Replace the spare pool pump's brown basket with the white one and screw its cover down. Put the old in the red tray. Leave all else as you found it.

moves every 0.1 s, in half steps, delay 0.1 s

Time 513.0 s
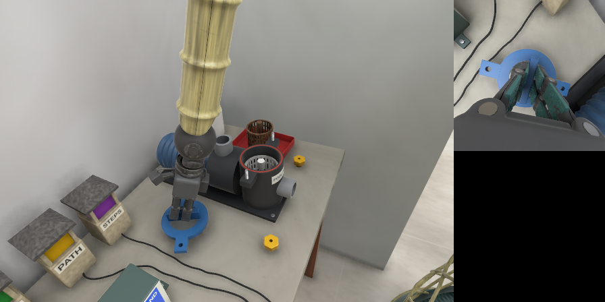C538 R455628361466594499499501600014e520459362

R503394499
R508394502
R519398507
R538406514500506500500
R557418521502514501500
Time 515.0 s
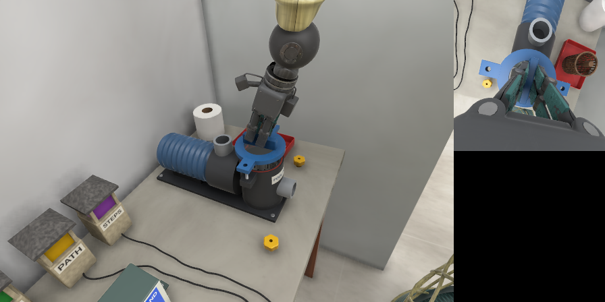C538 R508594382471594517549500587014e542421359

hold
R501498498
R501500498
R503502499
R503504499
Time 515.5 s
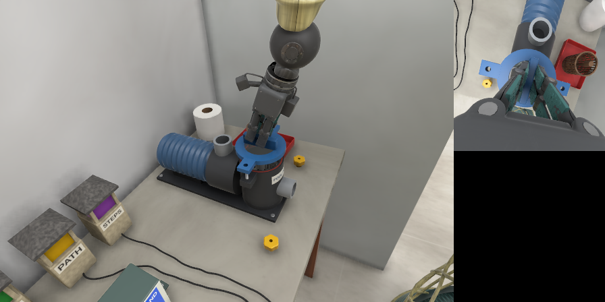C538 R508594382471594517549500587014e542421359

R501508498
R501510498
R501510498
R501508498
R501508498
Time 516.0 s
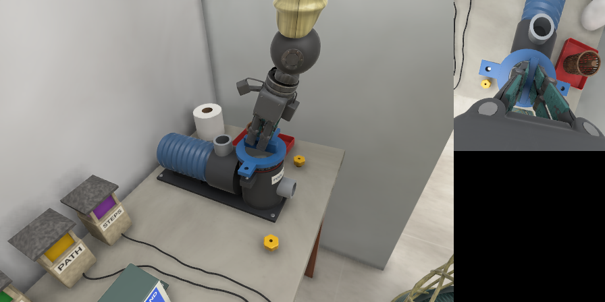C538 R508597382471594517549500587014e540424359

R501510498
R500510500
R500508500
R501508498
R501508498
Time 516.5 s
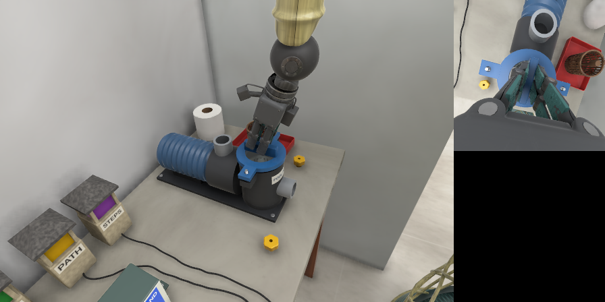C538 R508600382471594517549500587014e538427360

R501510498
R501510498
R502510501
R500498500
hold
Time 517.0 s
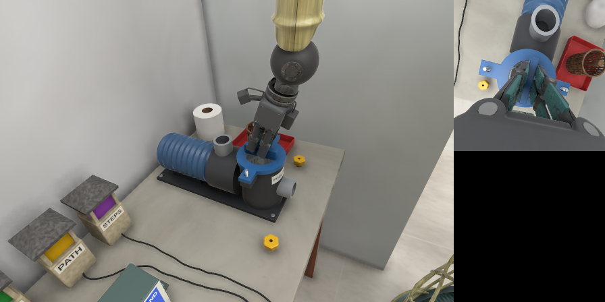C538 R508602381471594517549500587014e537428360

R500498500
hold
hold
hold
R500500500500500500523
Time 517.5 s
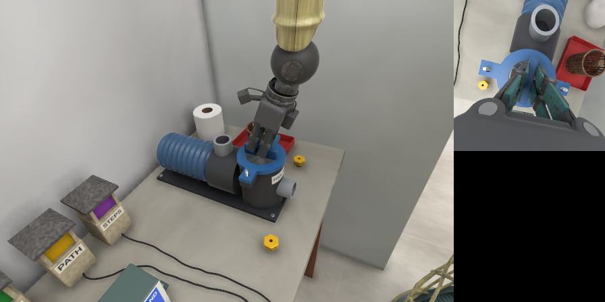C538 R508602382471594517549500587014e537428360

hold
hold
hold
R501498498
hold
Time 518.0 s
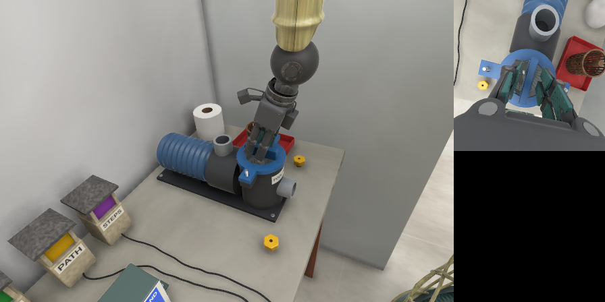C538 R508602382471594517549500587038e537428360

R501490498
R500474500
R500458500
R503446499499502502500
R509448505500504504504
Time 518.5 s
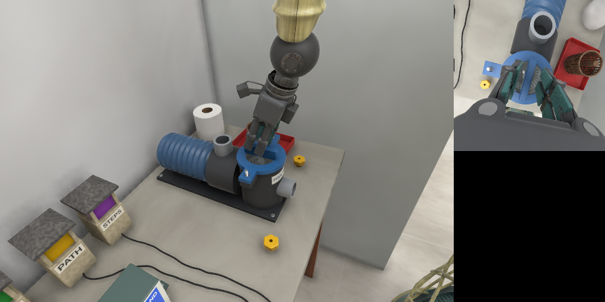C538 R508597382470594517549500587038e540423360

R517458515500504507500
R529478529500506507506
R545506544498506508500
R557526556497506505508
R564534563496506502500
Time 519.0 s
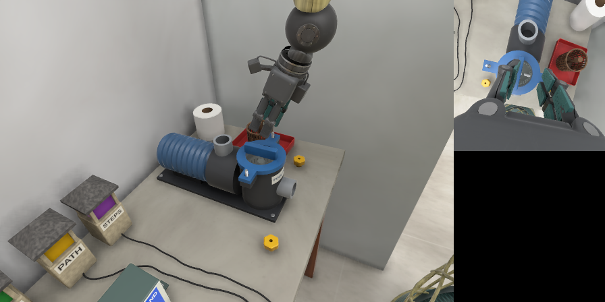C538 R515589388466592517553504585043e547416369

R567538563496506500504
R568542558493508496500
R562550555492508490503
R556564551491508485500
R545576542488508478500
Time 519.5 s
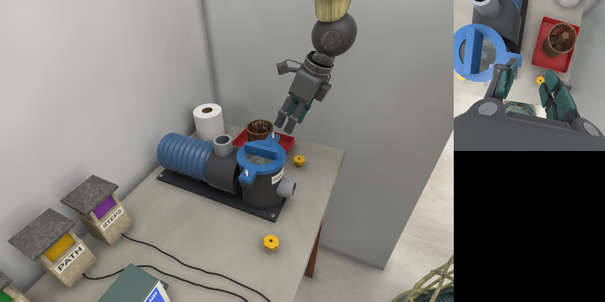C538 R532600404469594514559508581053e547425399

R535582531486508473500
R526582518487508471500
R516576508488506474500
R506562501489504479500
R503544499493504484500
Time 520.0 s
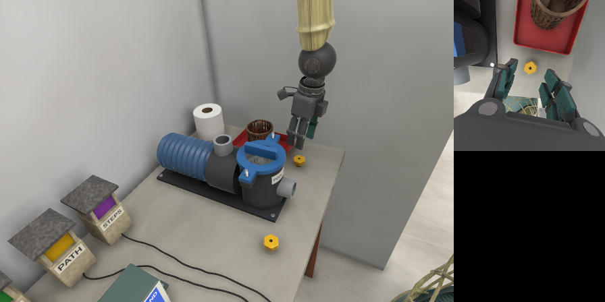C538 R541622412492600503565503576053e540444414

R503526499496504491500
R501508498498502496500
hold
hold
hold
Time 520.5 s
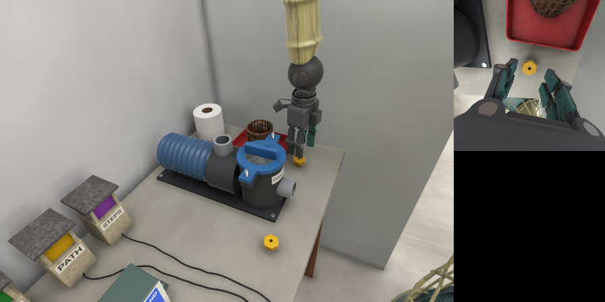C538 R541629412500600499567500574053e537451415

R498516499500496500500
R500534500500494500500
R502546501500492500500
R500548500500490500500
R500544500500492500500
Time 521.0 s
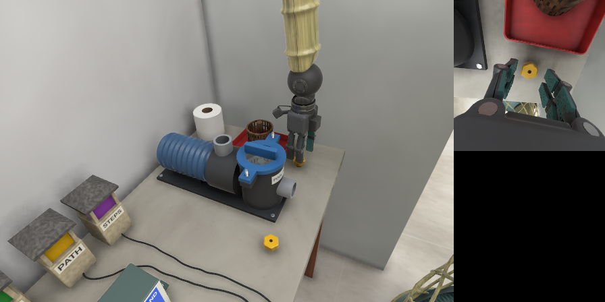C538 R541635412501600499564500577053e535457416

R500534500500494500500
R500518500
hold
hold
R501498498500500500478
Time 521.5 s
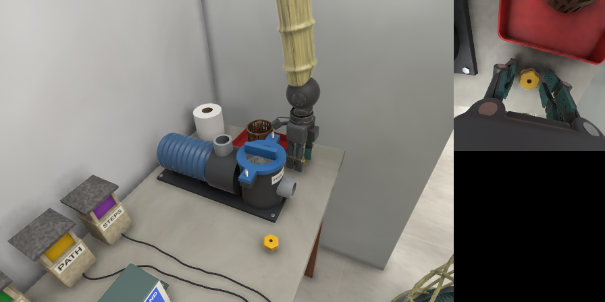C538 R541643412501600499560500580053e532465417

R501498498
hold
R501498498502500501496
hold
R501500498500500500500
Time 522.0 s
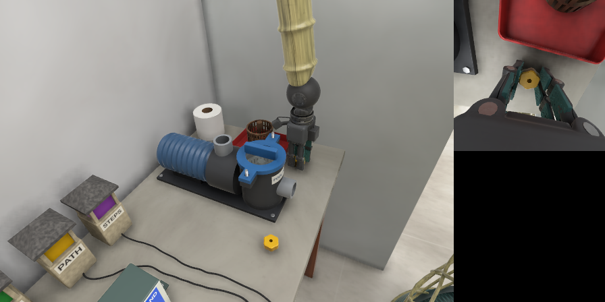C538 R541642412500600500560500580034e532465417

R500500500
hold
hold
R501482498
R501462498501498503500
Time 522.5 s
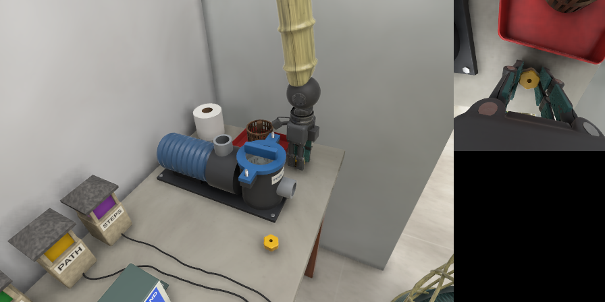C538 R541643412501600500560500580033e532465417

R501444498501490506500
R501430498505482508500
R500418500507474511500
R498410499509470512500
R498406499509468512500
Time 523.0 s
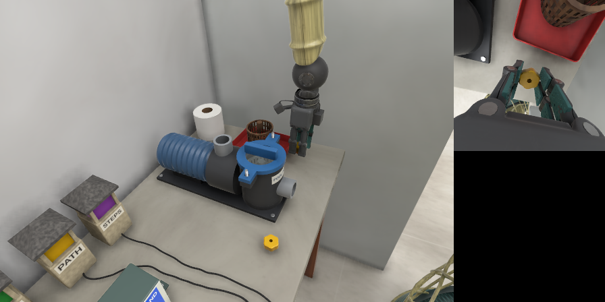C538 R541627412494600502550501587033e538449414

R500404500510468511500
R500404500511468509500
R498402499509468508500
R498400499510466506500
R500400500511466505500
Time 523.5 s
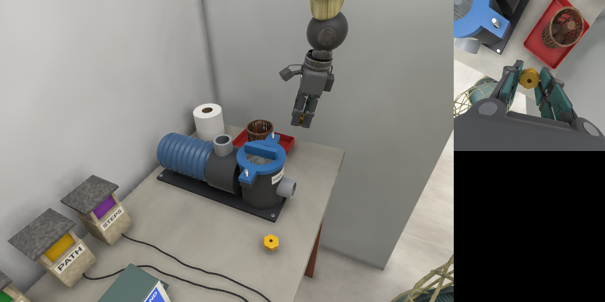C538 R540600412482598507521497598033e550423404

R499402497511466502500
R494404494510466499500
R480416487508466498500
R463430480506466494500
R446450469505466491500
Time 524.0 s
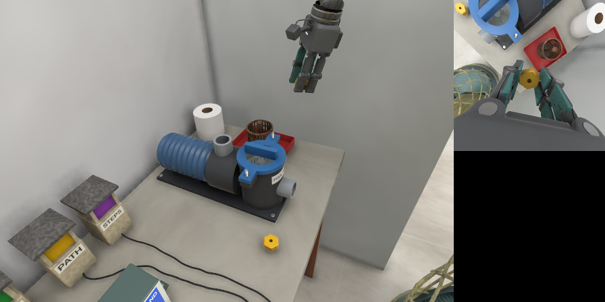C538 R538573410478597509486488598033e574398391

R433468461505466491500
R432490458504466490500
R441510462500468488500
R456534473498468487500
R473554483498468487500
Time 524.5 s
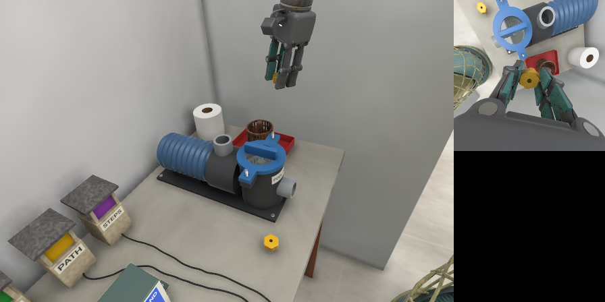C538 R521569400486599506454488588033e570400391

R486574492497468486500
R496584495497468486500
R501582498496472488500
R503572499496476488500
R503554499497484493500
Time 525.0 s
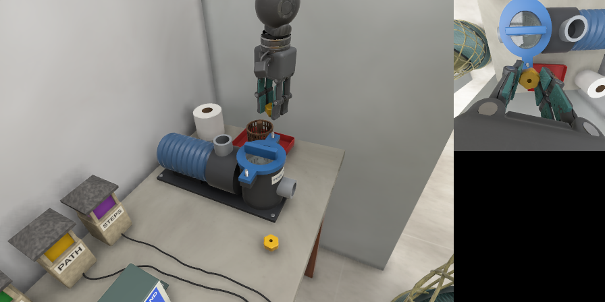C538 R519589399498600501430498572033e554418402

R501536498499486497500
R502516497500462500500
R502504497500430500500
R502500501498408499500
R501500503498396499500
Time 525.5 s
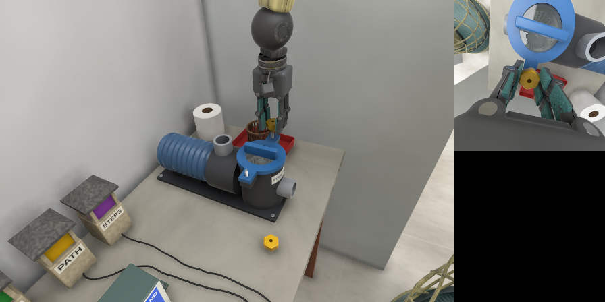C538 R519596398500600500411500545033e552423407

R500502500499392502500e529520574
R498500499499394502500
R499500497500402500500
R501500498500418500500
R501500498500452500500
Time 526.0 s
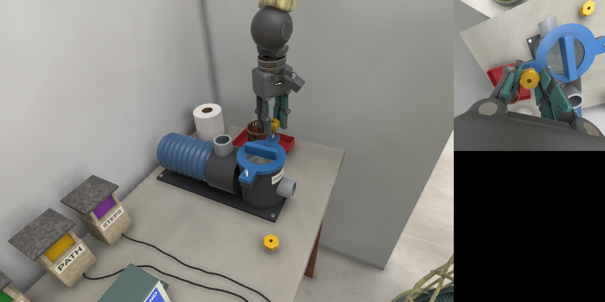C538 R519597399500600500413500450033e560429427

R501498498500484500500
R501498498
hold
hold
hold
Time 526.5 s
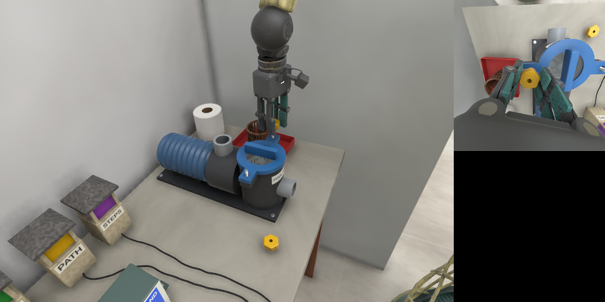C538 R519597399500600500426500433033e561431431

hold
R503500499
hold
hold
hold
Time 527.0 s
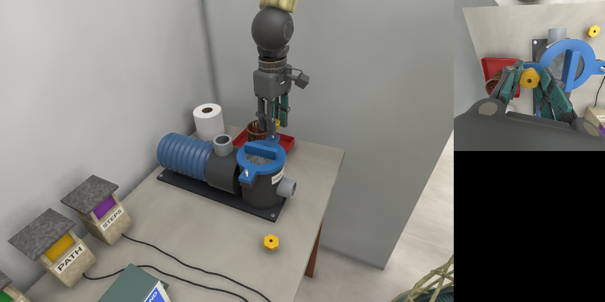C538 R519597399500600500426500433033e561431431

R498500499
R498502499
R499504497
R499508497
R501510498
R501510498
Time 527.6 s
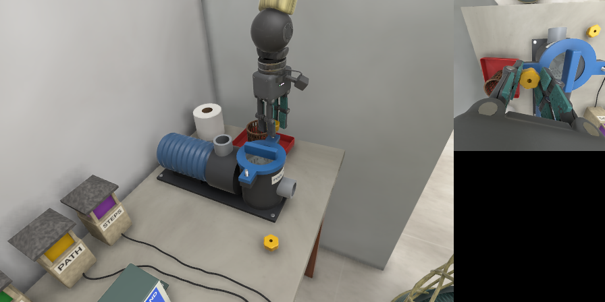C538 R519598399500600500426500433033e560432430

R500510500
R500510500
R501510498
R501510498
R501498498
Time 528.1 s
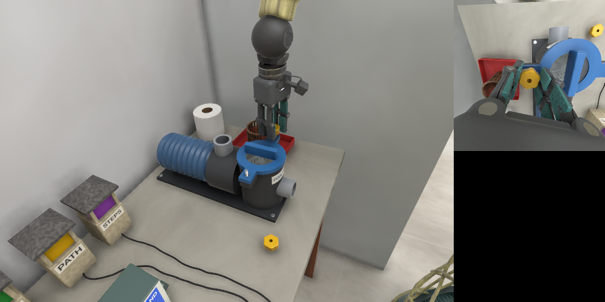C538 R519601399500600499426500433033e557433429

hold
hold
hold
hold
hold
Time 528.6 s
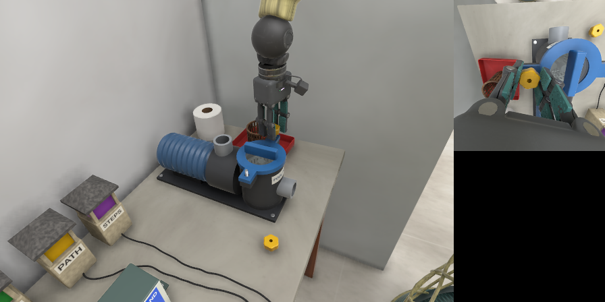C538 R519601399500600500426500433033e557433428

R500500500
R500500500500502500490
R500500500500524500500
R498500499500550500500
R499502497501578498500
R499502497503600499500
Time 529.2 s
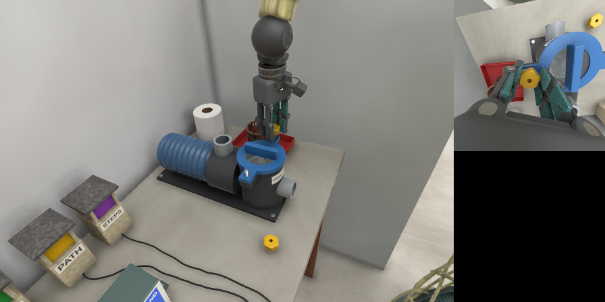C538 R519601399500600499415500448033e556432425

R499502497503610499500
R498502499501610498500
R500502500503610499500
R500502500503610499500
R498502499501612498500
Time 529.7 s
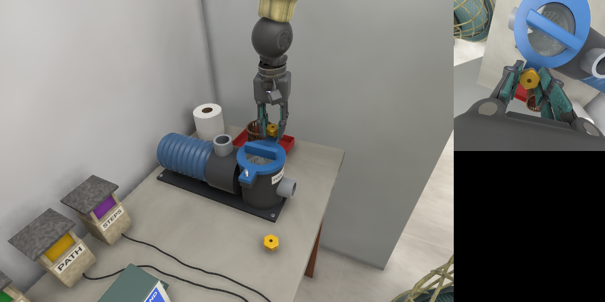C538 R519601399500600499410500543033e549427407

R498502499501610498500
R498502499501610498500
R498502499501612498500
R498502499501610498500
R500502500501610498500
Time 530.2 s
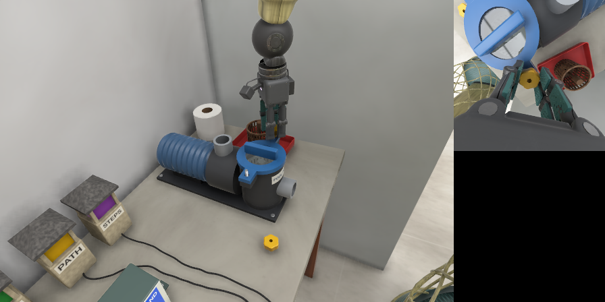C538 R519601399500600499503501600033e544426395

R500502500501610498500
R500502500501610498500
R500502500501610498500
R501502498501610498500
R501500498501610498500
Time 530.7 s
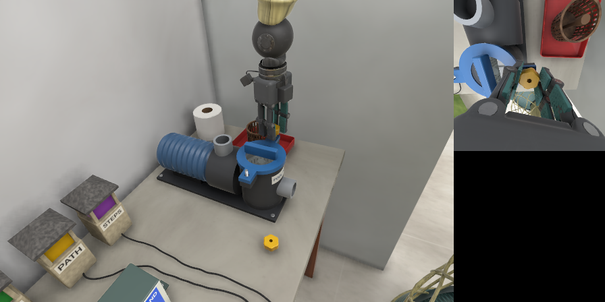C538 R519601399500600499582501557033e542426389

R501500498501610498500
R501500498501610498500
R501500498499610497500
R501500498499608497500e485508456
R501500498499608497500
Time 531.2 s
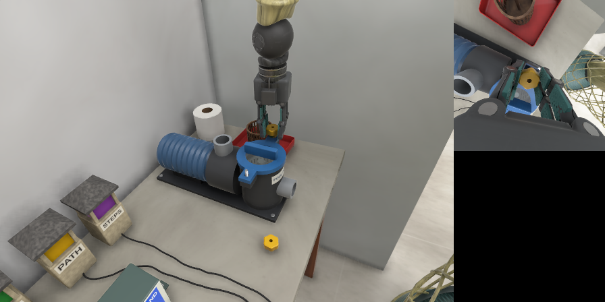C538 R519601399500600500590500457033e540427379

R501500498499610497500
R501500498499608497500
R500500496498608499500
R500500496498610499500
R499500497499608497500
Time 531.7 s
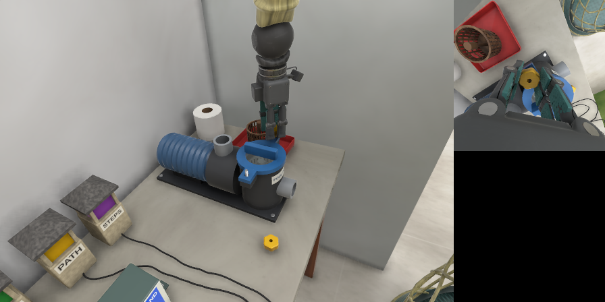C538 R519602399500600500509500400033e535430363

R500500496498606499500
R500500496500588500500
R499500497500564500500
R499500497498534499500
hold
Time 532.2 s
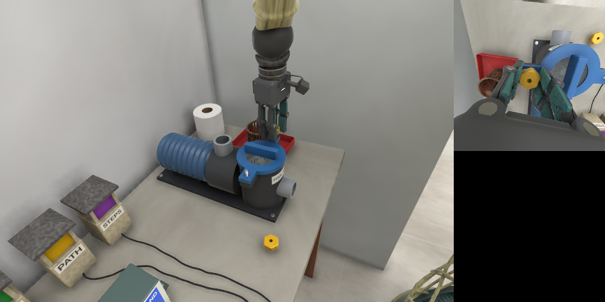C538 R519602399500600500429500430033e532437345

hold
hold
R500500500500500500500 B500500500
hold
hold
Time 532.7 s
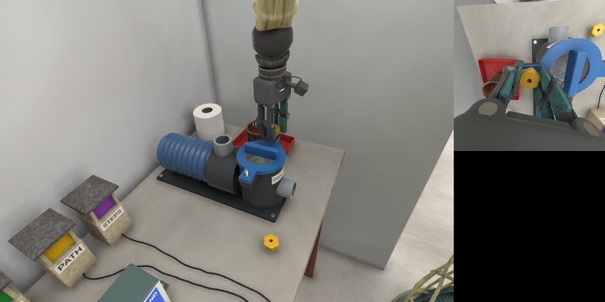C538 R519602399500600500425500434033e532438344

hold
R500500500500500500500
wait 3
R500500500500500500518
hold
hold
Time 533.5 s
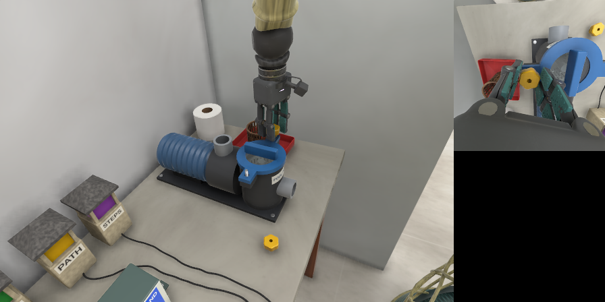C538 R519602399500600500425500434046e531438344

hold
R501498498500492500500
R501500498500470500500
R500500496500444500500
R501500498498418499500
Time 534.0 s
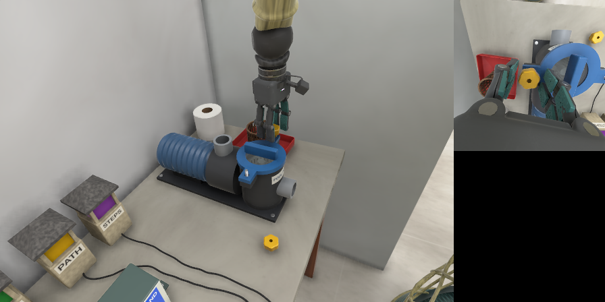C538 R519602399500600500436500423051e532437346

R500498500498400499500e512476561
R501500498500392500500
R500498500499390502500
R501498498499390502500
R502500501500390500500
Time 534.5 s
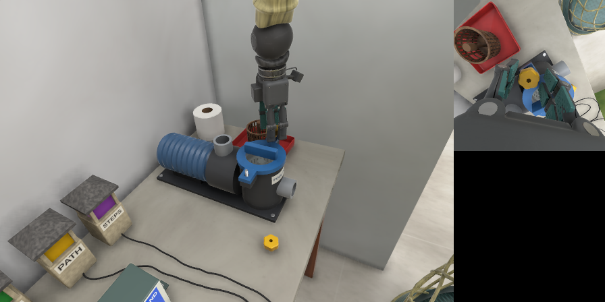C538 R519602399500600499537499407051e537429368

R500500500500390500500
R499498497498392499500
R501498498498392499500
R502500501500390500500
R502500501500392500500
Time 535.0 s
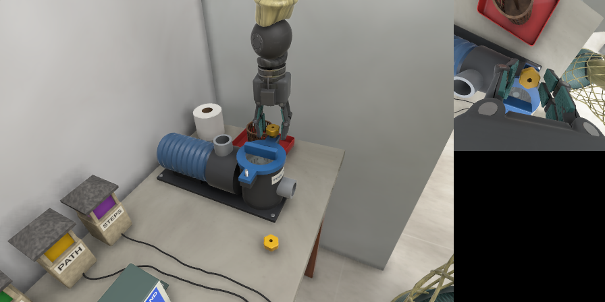C538 R519602399501600499597499475051e539427380

R501498498500392500500
R501498498500392500500
R501498498500390500500
R503500499498392499500
R500500500498392499500
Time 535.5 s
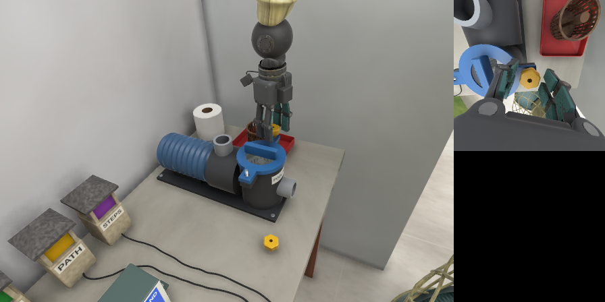C538 R519602399501600500563500578051e543426390

R500498500500392500500
R500498500500390500500
R501500498500390500500
R503500499500392500500
R502498501500392500500
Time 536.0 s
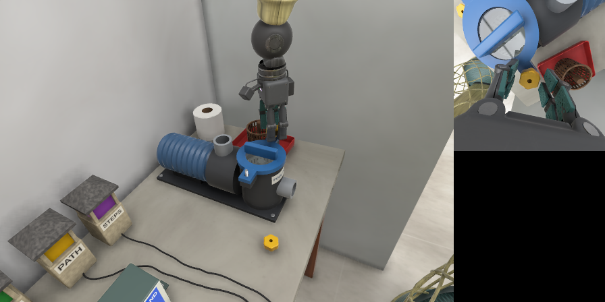C538 R519602399501600500474500596051e545426396

R500498500498392499500
R500500500498392499500
R500500500500392500500
R500498500499390502500
R501498498500390500500
